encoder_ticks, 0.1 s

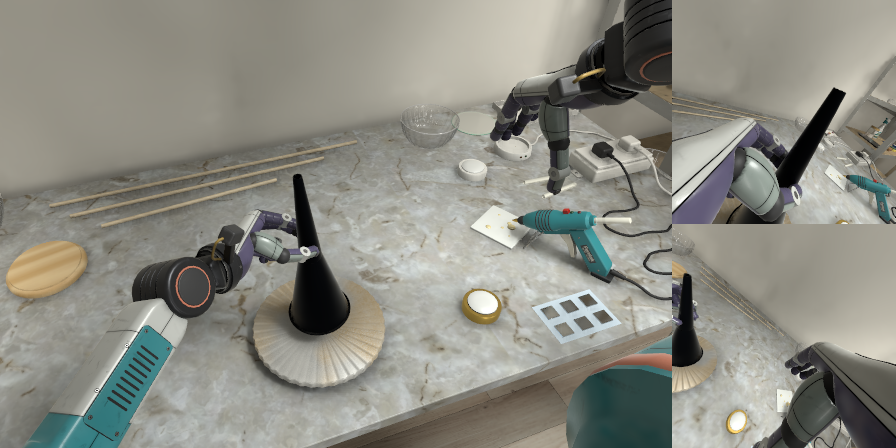R joints 122 46 -77 114 84 -97 67, 496 -131 385, 0 0 -100, 100 0 0, 93, tips 15 -10 122, 21 103 119, 4 105 123, -13 105 119, -28 101 98. L joints 72 61 -65 101 110 -30 41, 604 129 227, -4 -90 -43, -100 5 0, 25, tips 15 -24 122, 23 -63 123, 7 -65 123, -8 -28 64, -17 -31 57. Torso joints 305. Camera 90 255 740, 70 -24 -67, -33 -94 -1
3438,2571,1168,3342,3006,944,2805,93,15,-10,122,21,103,119,4,105,123,-13,105,119,-28,101,98,2872,2739,1309,3198,3297,1712,2519,25,15,-24,122,23,-63,123,7,-65,123,-8,-28,64,-17,-31,57,305

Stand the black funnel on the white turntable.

3438,2572,1169,3344,3006,943,2805,93,15,-10,122,21,103,119,4,105,123,-13,105,119,-28,101,98,2848,2734,1309,3205,3297,1725,2501,11,16,-46,115,22,-54,120,6,-54,119,-8,-28,63,-16,-31,58,305
